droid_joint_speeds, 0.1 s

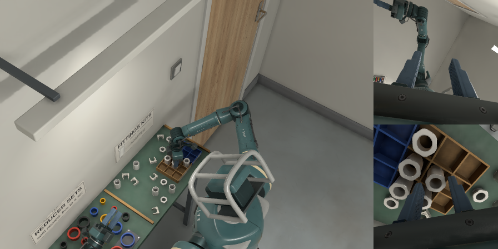R joints 101 55 -122 105 -90 66 4, 436 -280 65, 0 0 -100, -71 71 1, 39. L joints 45 54 -70 85 6 71 161, 443 150 199, -1 -94 34, 19 33 92, 45. Torso joints 476. Base. Camera -111 683 1764, 29 -55 -78, -83 -55 8

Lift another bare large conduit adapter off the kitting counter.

[0.12, 0.05, 0.07, 0.06, 0.08, 0.15, -0.19, 0.65, 0.00, 0.00, 0.00, 0.00, 0.00, 0.00, 0.00, 0.59, 0.000, 0.000, 0.000, 0.00]
